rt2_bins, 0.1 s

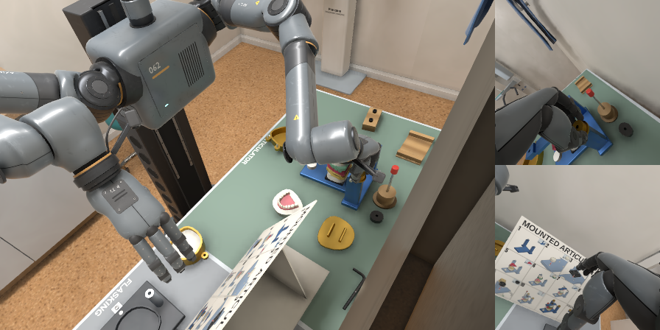R 469 -379 309, -1 0 -100, 98 -17 -1, 96, tips 17 -13 122, 29 106 123, 6 107 125, -18 107 121. L 644 38 140, -2 4 -100, -9 -100 -4, 18, tips 17 -29 124, 25 -63 125, 6 -64 125, -13 -40 66. Base. Camera 789 -471 766, -47 47 -75, 80 59 -14

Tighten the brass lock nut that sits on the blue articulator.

0 128 128 128 128 128 128 0 128 128 128 128 128 128 128 128 128 128 128 128 128 128 128 128 128 87 254 129 120 124 128 132 126 128 132 126 128 128 127 128 128 128
